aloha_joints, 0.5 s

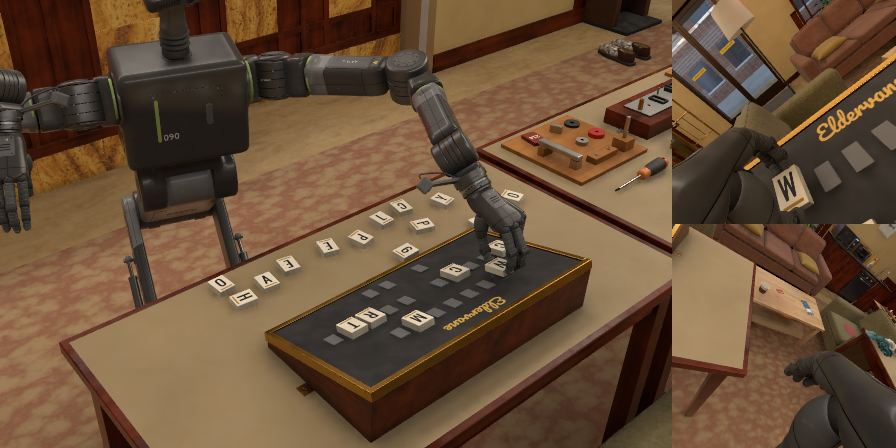R joints 125 88 -82 132 -94 93 -130, 367 -359 216, -1 0 -100, 99 -15 -1, 96, tips 15 -12 123, 21 106 124, 4 106 125, -13 107 122, -28 104 102. L joints 112 49 -112 64 67 -42 48, 717 445 117, 24 8 -97, -92 -29 -26, 41, tips 15 -18 124, 24 -73 125, 6 -73 125, -10 -42 56, -22 -42 51. Torso joints 206. Base. Camera 1721 -274 996, -78 30 -55, 36 93 0
[1.946, 0.863, -1.957, 1.125, 1.163, -0.733, 0.838, 0.42, 0.015, -0.018, 0.124, 0.024, -0.073, 0.125, 0.006, -0.073, 0.125, -0.010, -0.042, 0.056, -0.022, -0.042, 0.051, 2.175, 1.544, -1.423, 2.296, -1.649, 1.624, -2.276, 1.00, 0.015, -0.012, 0.123, 0.021, 0.106, 0.124, 0.004, 0.106, 0.125, -0.013, 0.107, 0.122, -0.028, 0.104, 0.102, 0.206, 0.000, 0.000, 0.000]

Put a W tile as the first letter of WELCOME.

[1.929, 0.848, -1.995, 1.107, 1.149, -0.688, 0.884, 0.27, 0.016, -0.041, 0.119, 0.023, -0.062, 0.123, 0.006, -0.062, 0.122, -0.011, -0.043, 0.056, -0.022, -0.042, 0.051, 2.176, 1.543, -1.422, 2.296, -1.648, 1.626, -2.275, 1.00, 0.015, -0.012, 0.123, 0.021, 0.106, 0.124, 0.004, 0.106, 0.125, -0.013, 0.107, 0.122, -0.028, 0.104, 0.102, 0.205, 0.000, 0.000, 0.000]
